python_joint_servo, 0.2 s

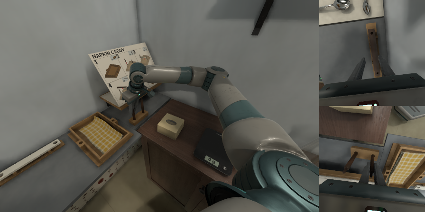R joints 89 43 -83 110 78 -83 45, 644 -178 97, 30 13 -95, -39 92 0, 15. L joints 92 76 -88 105 88 -91 -39, 539 526 79, 8 3 -100, 92 38 9, 51. Torso joints 603. Base. Camera 128 -44 530, 67 -41 -62, -53 -85 0
right.servo_j([1.559, 0.751, -1.452, 1.928, 1.369, -1.440, 0.779])
right.gripper.move(0.015)
left.servo_j([1.608, 1.331, -1.530, 1.827, 1.529, -1.582, -0.685])
left.gripper.move(0.051)
torso.move(0.603)
base.move(0.000, 0.000, 0.000)

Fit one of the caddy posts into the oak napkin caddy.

right.servo_j([1.604, 0.743, -1.427, 1.920, 1.418, -1.482, 0.777])
right.gripper.move(0.000)
